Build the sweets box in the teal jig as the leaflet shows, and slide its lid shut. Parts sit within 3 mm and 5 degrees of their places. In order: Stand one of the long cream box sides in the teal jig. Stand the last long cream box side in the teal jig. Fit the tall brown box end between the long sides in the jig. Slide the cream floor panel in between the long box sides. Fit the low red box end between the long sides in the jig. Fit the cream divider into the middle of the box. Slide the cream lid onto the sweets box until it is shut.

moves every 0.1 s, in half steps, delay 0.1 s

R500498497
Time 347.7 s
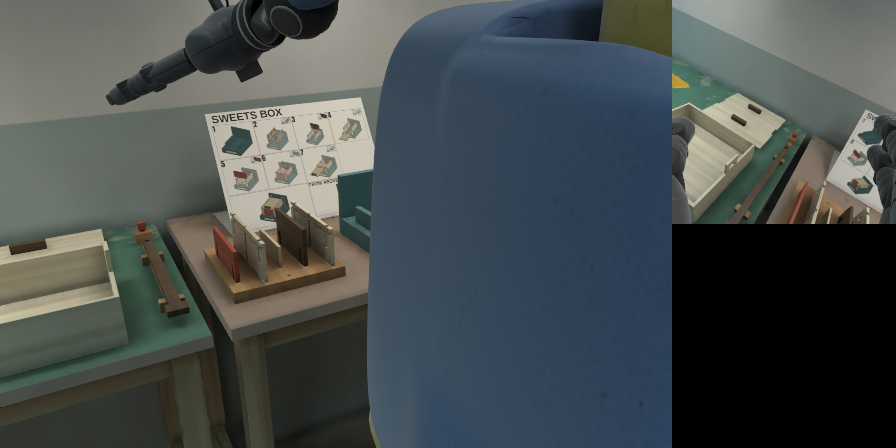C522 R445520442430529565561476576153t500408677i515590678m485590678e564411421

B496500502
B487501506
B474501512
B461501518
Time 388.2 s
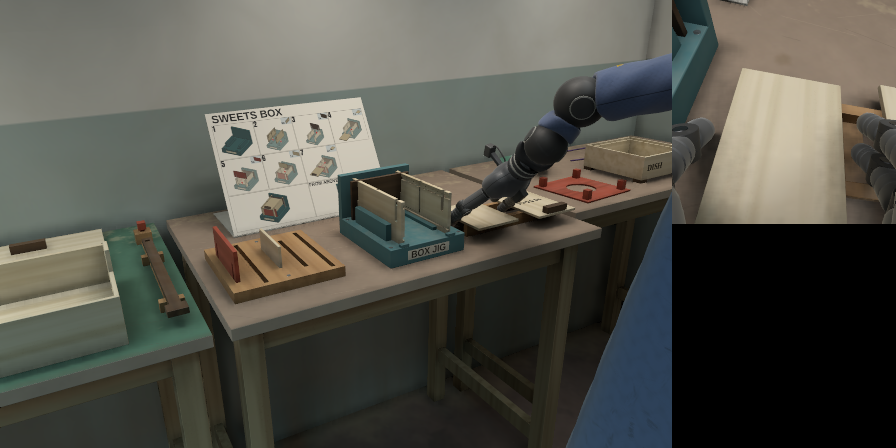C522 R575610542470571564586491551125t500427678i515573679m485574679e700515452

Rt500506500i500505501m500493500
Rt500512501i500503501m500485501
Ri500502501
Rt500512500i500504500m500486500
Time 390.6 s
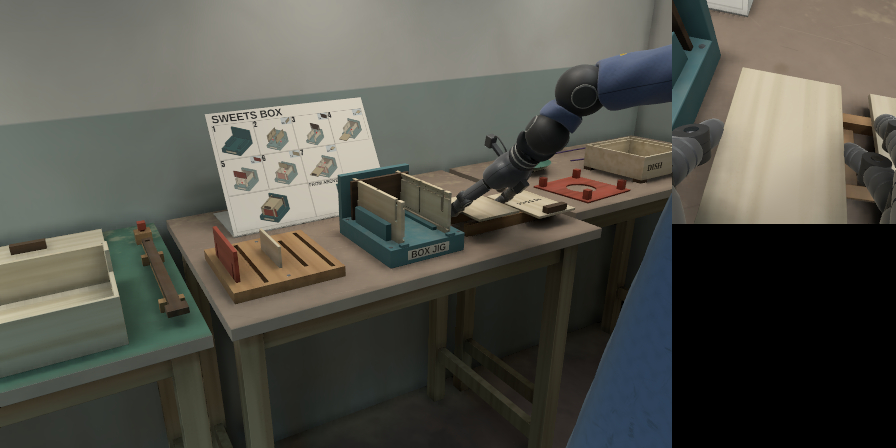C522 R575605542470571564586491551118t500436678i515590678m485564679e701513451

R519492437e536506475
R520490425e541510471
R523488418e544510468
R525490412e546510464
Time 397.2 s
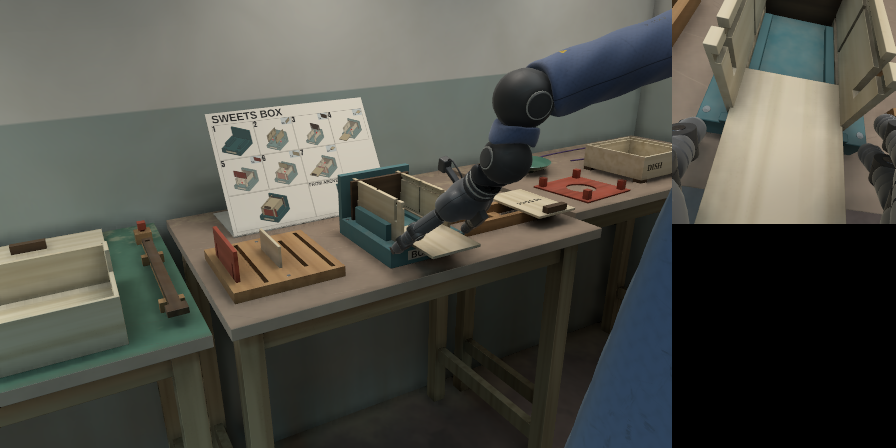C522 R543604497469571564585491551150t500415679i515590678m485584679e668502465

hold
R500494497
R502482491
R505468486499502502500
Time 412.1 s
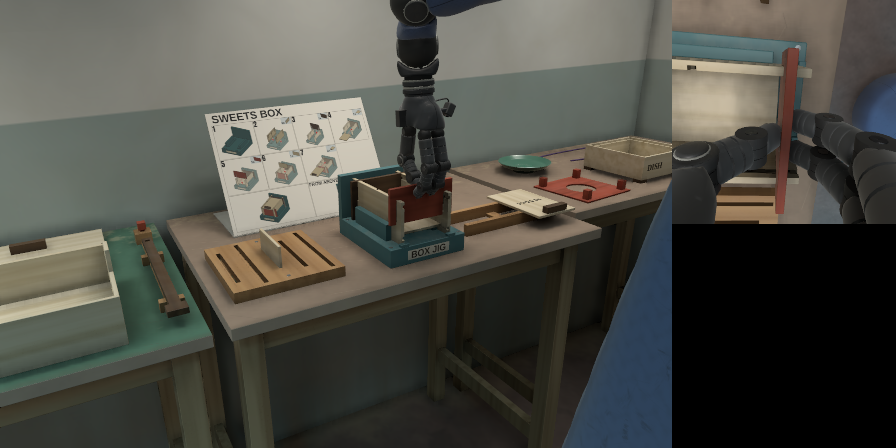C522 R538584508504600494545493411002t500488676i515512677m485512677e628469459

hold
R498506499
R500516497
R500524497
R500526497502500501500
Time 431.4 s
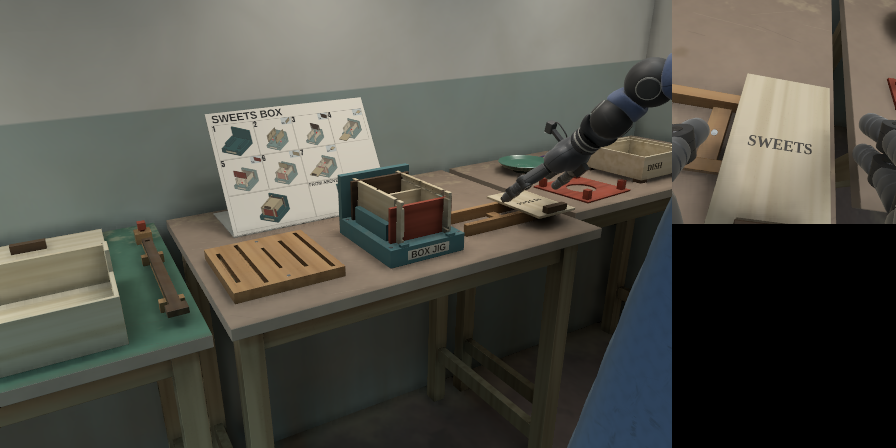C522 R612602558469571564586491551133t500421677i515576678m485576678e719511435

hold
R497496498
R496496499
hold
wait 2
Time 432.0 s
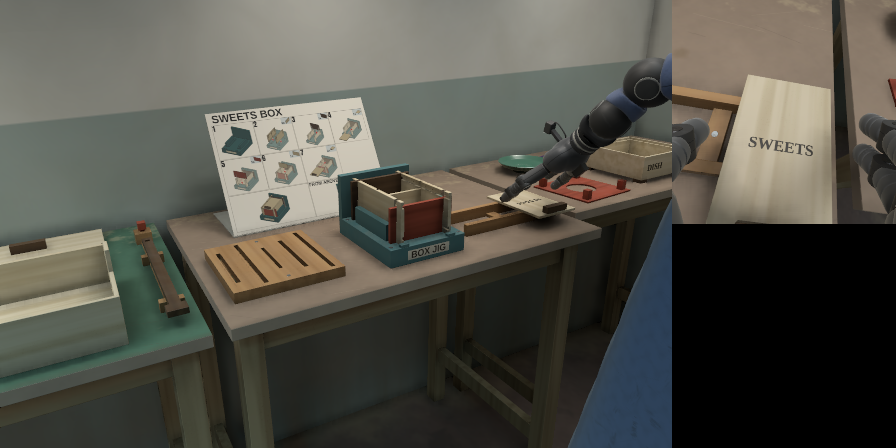C522 R611602559469571564586492551133t500421677i515576678m485576678e719511436

R500500497
R500508497e503520502
R500514497e502524504
R501518496e503524502
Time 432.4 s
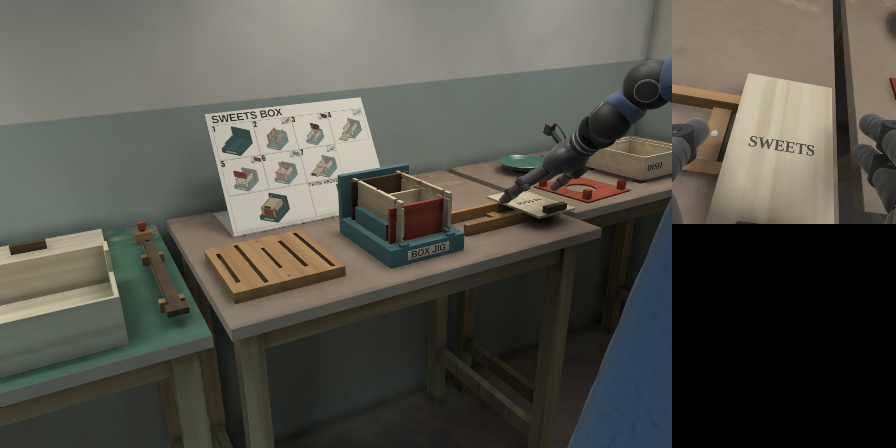C522 R611603559469571564586492551133t500421677i515576678m485576678e719512436

R500518497e503524502
R501518496e503524502
R500514497e504522501
R500512497e504522501
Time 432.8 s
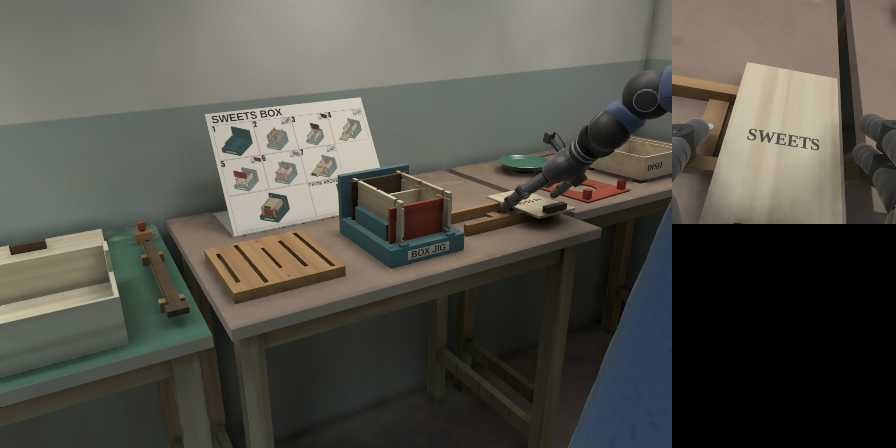C522 R611608558469571564586492551133t500421677i515576678m485576678e720516436

hold
R500500497
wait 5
R501496498
hold
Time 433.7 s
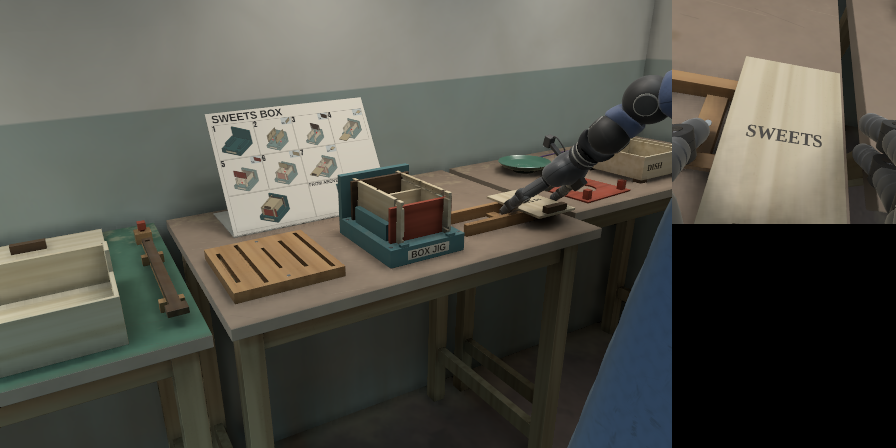C522 R611610558469571564586492551133t500421677i515576678m485576678e720519436

hold
hold
Rt500514502i500501502m500485502
Rt500515502m500483502
Rt500514502i500501502m500484502
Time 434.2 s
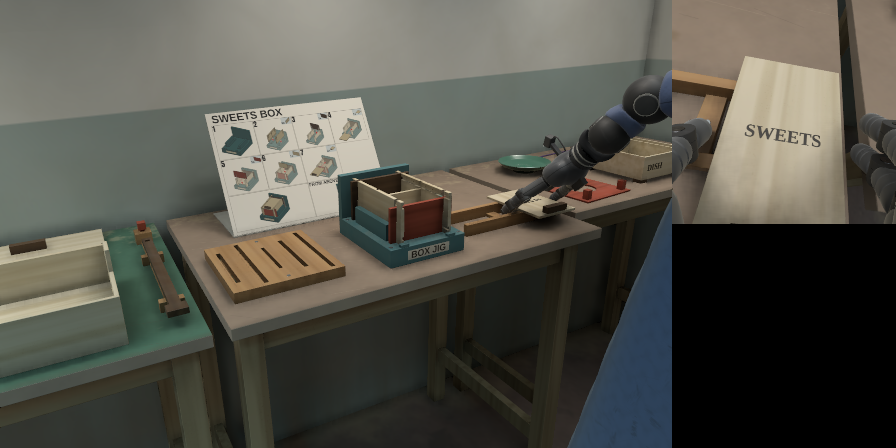C522 R611610559469571564586492551125t500427678i515578679m485570679e720519436

Rt500510500i500504500m500489500
Rt500510500i500506500m500489500
Rt500511500i500507499m500488500
Rt500514500i500507499
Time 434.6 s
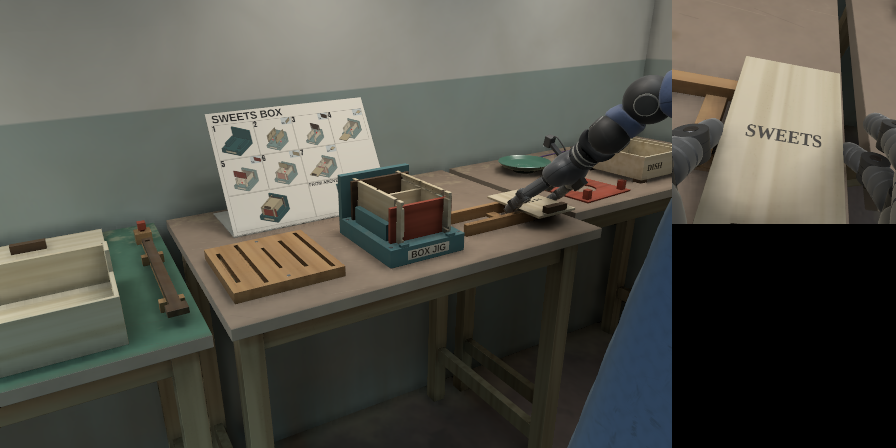C522 R611610559469571564586492551115t500435678i515583680m485563680e720519436

Rt500516500i500507498
Rt500518500
Rt500520500
hold
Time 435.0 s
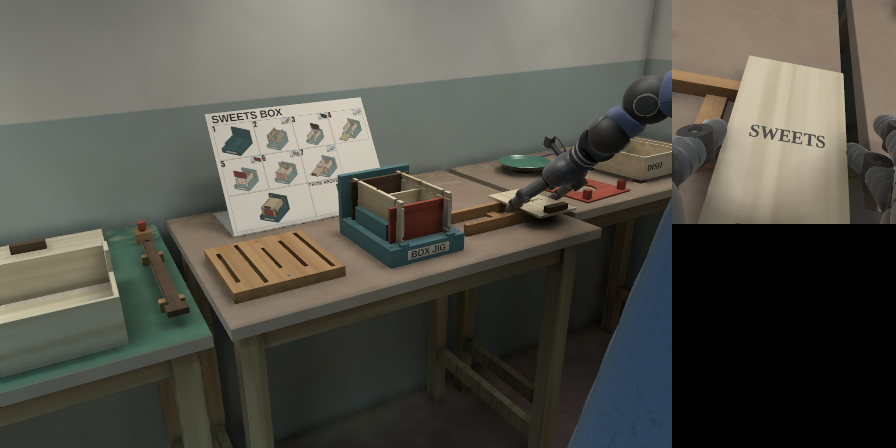C522 R611610559469571564586492551117t500440679i515590678m485567679e720519436

hold
R498486496
R500476497e505510496
R500470497e504512498
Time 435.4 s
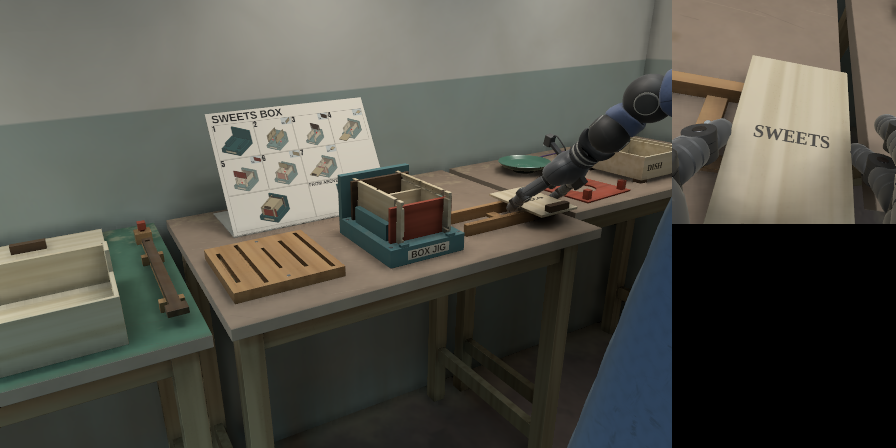C522 R611608558469570564586492551115t500443679i515590678m485570679e720519436

R501474496e504510498
R500480497e500504500
Re499504502
R498496499
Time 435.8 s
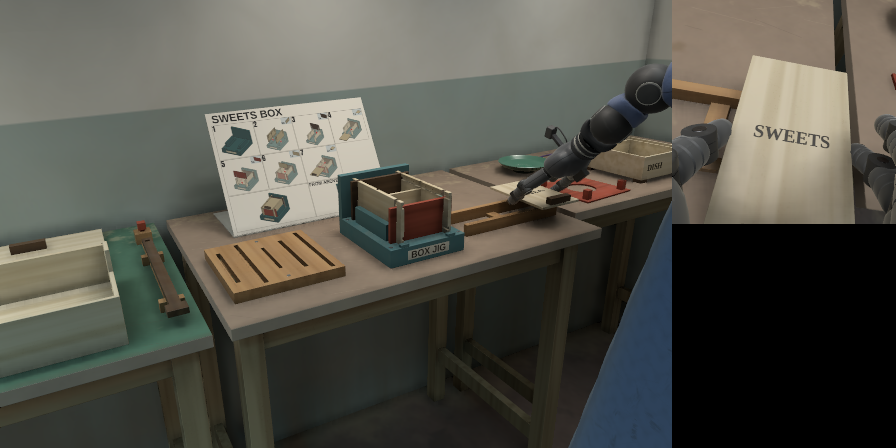C522 R612605558469571564586492551115t500443679i515590678m485570679e721520435

hold
R498496493
R489490477
R480486456e510516493
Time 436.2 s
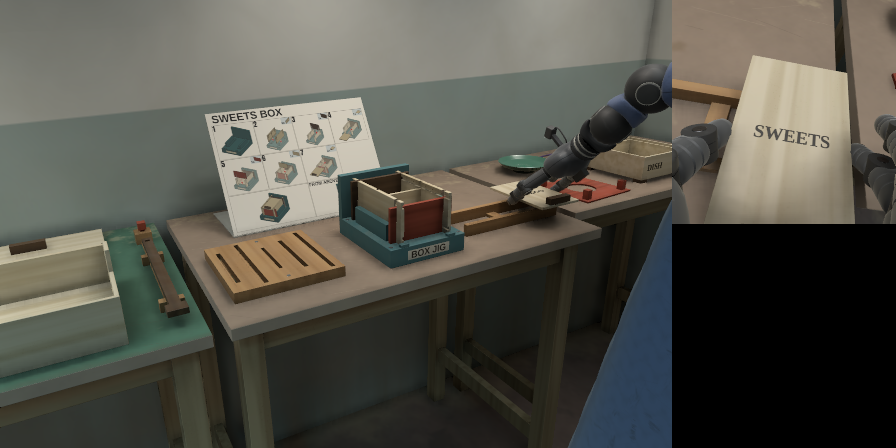C522 R611605558469571564586492551115t500443679i515590678m485570679e721520435

R470480436e513518490
R467478423498500499500e514514488
R461474414e510504490
R456474408e510500490
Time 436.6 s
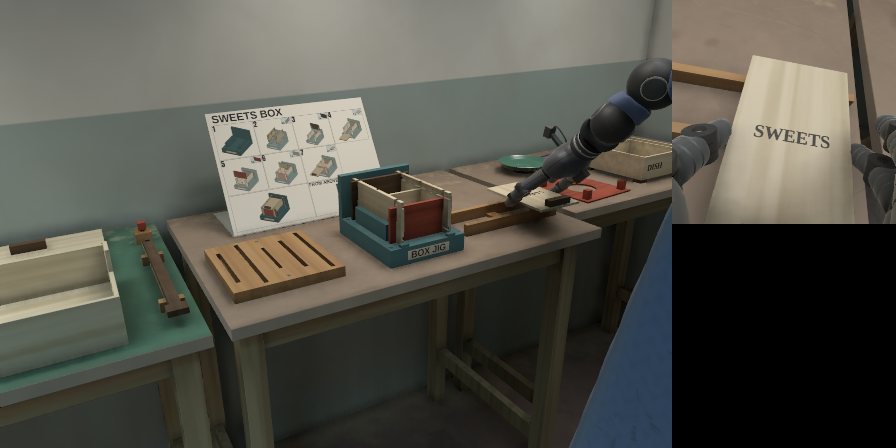C522 R606602547469571564586491551115t500443679i515591678m485570679e724523433

R454474404e505494494
R457474404498498499500
R457474404
R456474405
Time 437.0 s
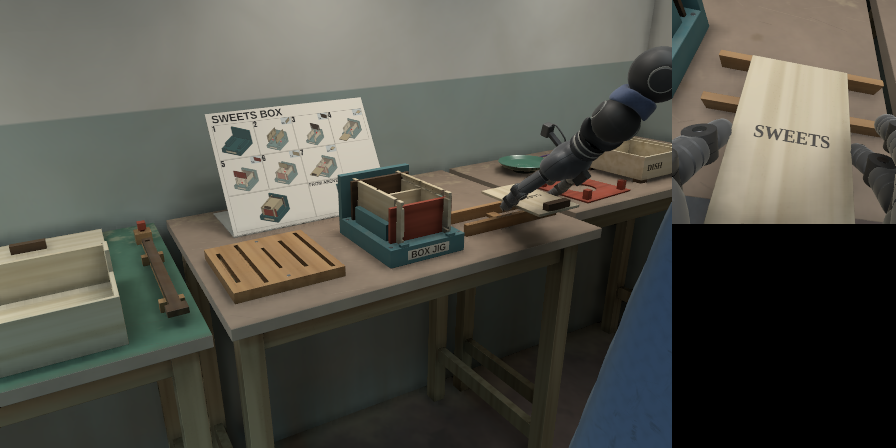C522 R597596525469571564585491551115t500443679i515591678m485570679e725521431

R454474404497500500500
R453474406e482474514
R453474406e474462518
R452476407498498499500
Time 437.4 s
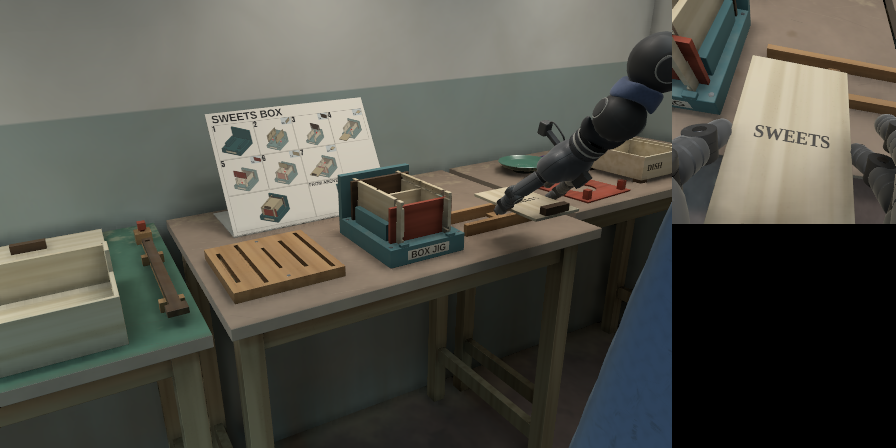C522 R588592505469571563586492551115t500443679i515591678m485570679e722517434

R444478411
R436484418
R425488427e412434555
R417492434e396426557
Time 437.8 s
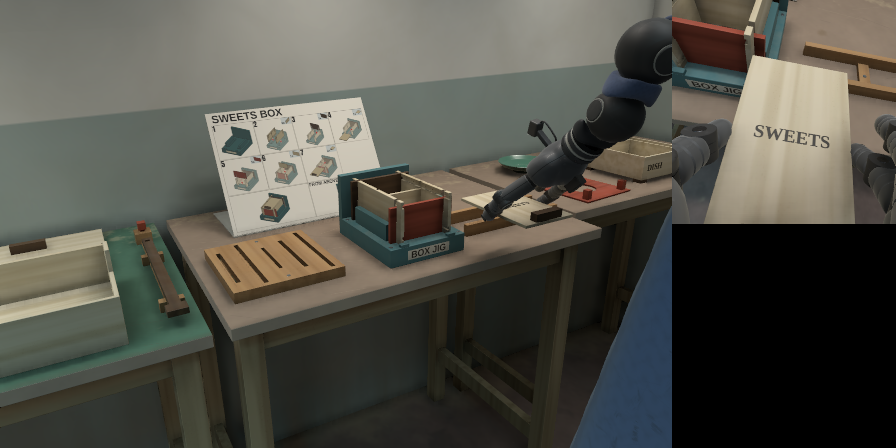C522 R577588488469571563585492552115t500443679i515591678m485570679e712507441

R414494444498500499500e387430556
R418496452e387440548
R427496468
R439496482
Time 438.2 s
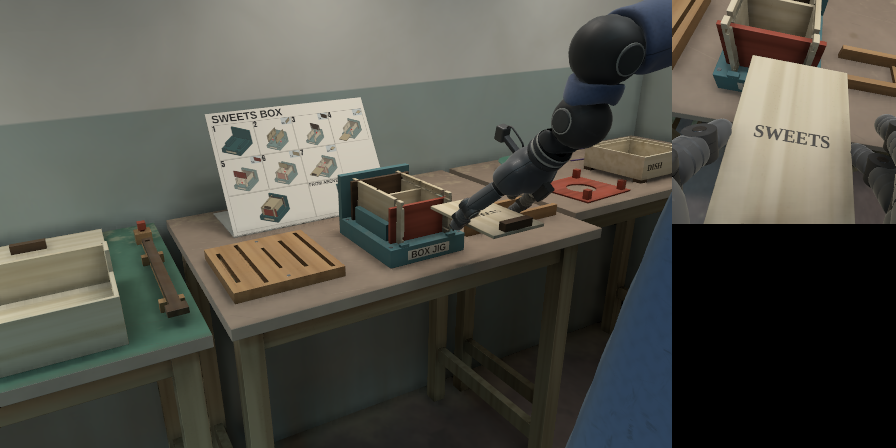C522 R560588477469572562585492552115t500443679i515591678m485570679e687491453

R455496497
R470498507
R480498513
R485496514
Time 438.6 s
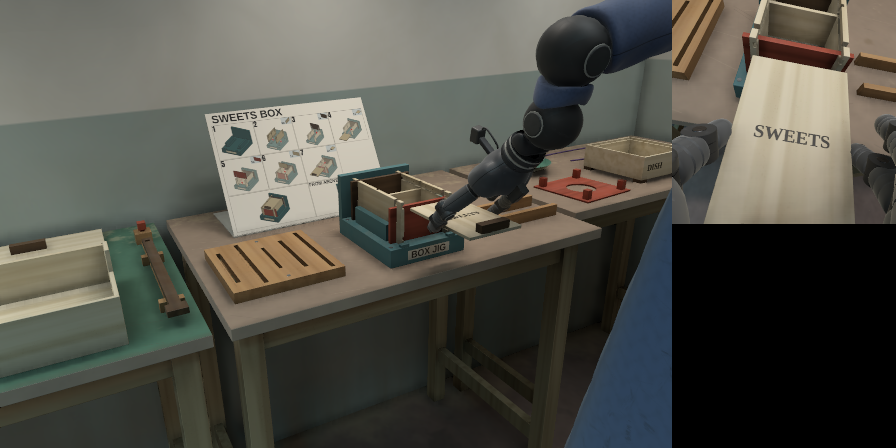C522 R551588477469572562585492552115t500443679i515591678m485570679e673486457

hold
R496496499
hold
hold
R496498502
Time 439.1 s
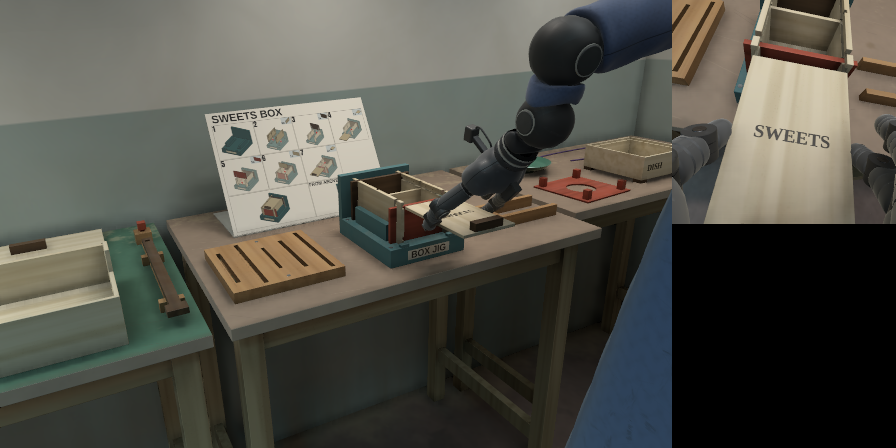C522 R550588479469572562585492552115t500443679i515591678m485570679e672487458

R495498506
R494498508
R494498508
R494498508
